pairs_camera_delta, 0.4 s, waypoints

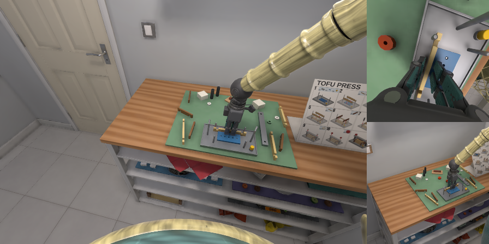R 229 37 808, 0 72 70, -22 68 -70, 23. Base. Camera 641, 0 -72 -70

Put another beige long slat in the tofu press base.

position x=-18 y=-54 z=-52 rotation rx=+0.1 ry=+3.0 rz=+3.0 | base forward=+0 left=+0 turn_left=+0.0
